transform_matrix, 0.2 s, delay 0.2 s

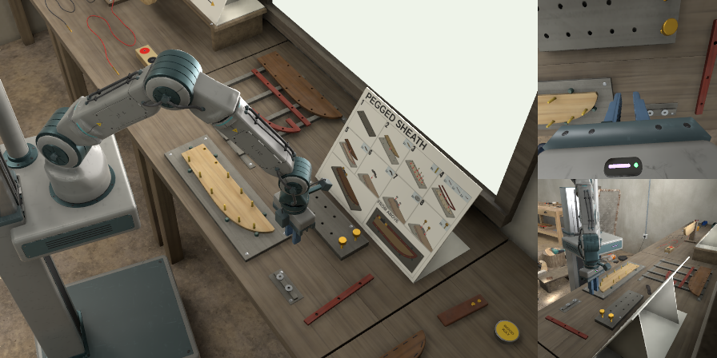R 517 -295 871, 0 1 -100, 25 -97 -1, 20. Base. Camera 128 -1191 2190, 23 62 -75, 94 -35 -1
matrix: 0.968 0.250 -0.002 0.517 0.250 -0.968 0.006 -0.295 0.000 -0.006 -1.000 0.871; gripper: 0.020
base: 0.000 0.000 0.000

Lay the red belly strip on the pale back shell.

matrix: 0.964 0.265 0.000 0.548 0.265 -0.964 -0.001 -0.397 -0.001 0.001 -1.000 0.871; gripper: 0.029
